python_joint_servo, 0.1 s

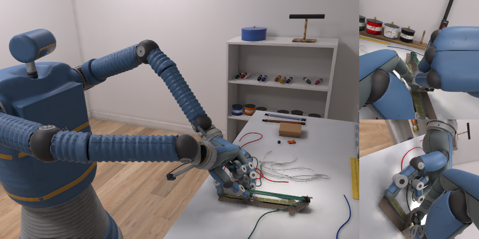R joints 91 12 83 41 -46 -41 -100, 993 -8 62, 64 13 -76, -11 99 7, 5, tips 28 53 198, 30 96 200, 11 72 101, -19 68 90. L joints 115 1 14 73 -48 18 80, 948 15 27, 22 -70 -68, -97 -23 -7, 50, tips 30 -24 198, 27 -129 200, 11 -72 101, -19 -69 90. Torso joints 59. Camera 1231 -939 729, -43 82 -39, 89 44 -4
right.servo_j([1.595, 0.213, 1.446, 0.715, -0.802, -0.708, -1.745])
right.gripper.move(0.005)
right.move_thumb(0.028, 0.053, 0.198)
right.move_index(0.030, 0.096, 0.200)
right.move_middle(0.011, 0.072, 0.101)
right.move_ring(-0.019, 0.068, 0.090)
left.servo_j([2.013, 0.015, 0.249, 1.275, -0.833, 0.309, 1.400])
left.gripper.move(0.050)
left.move_thumb(0.030, -0.024, 0.198)
left.move_index(0.027, -0.129, 0.200)
left.move_middle(0.011, -0.072, 0.101)
left.move_ring(-0.019, -0.069, 0.090)
torso.move(0.059)

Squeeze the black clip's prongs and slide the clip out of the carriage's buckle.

right.servo_j([1.588, 0.197, 1.456, 0.679, -0.798, -0.717, -1.767])
right.gripper.move(0.000)
right.move_thumb(0.029, 0.075, 0.191)
right.move_index(0.033, 0.073, 0.192)
left.servo_j([2.011, 0.012, 0.246, 1.279, -0.832, 0.309, 1.397])
left.gripper.move(0.035)
left.move_thumb(0.028, -0.047, 0.194)
left.move_index(0.030, -0.100, 0.196)
left.move_middle(0.011, -0.072, 0.102)
left.move_ring(-0.019, -0.068, 0.090)
